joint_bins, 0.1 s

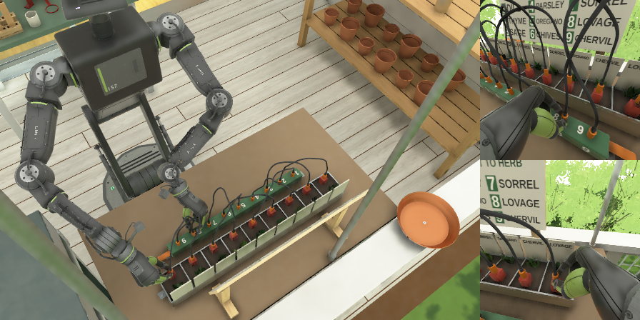R joints 70 36 -82 59 86 -26 38, 697 -186 907, 13 57 -81, 99 -14 6, 0, tips 16 36 124, 16 57 125, 7 45 63, -10 43 55, -22 42 51. L joints 70 6 -99 76 21 -74 145, 605 -42 863, 42 -39 -82, -70 -71 -2, 0, tips 15 -37 124, 16 -57 126, 6 -45 62, -10 -43 56, -22 -42 51. Torso joints 443. Base. Camera 1132 -247 2206, -43 31 -85, 56 83 3

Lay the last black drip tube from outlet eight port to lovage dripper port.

128 128 128 128 128 128 128 0 128 128 128 128 128 128 128 128 128 128 128 128 128 128 128 128 128 128 128 128 128 128 0 128 128 128 128 128 128 128 128 128 128 128 128 128 128 128 128 128 128 128
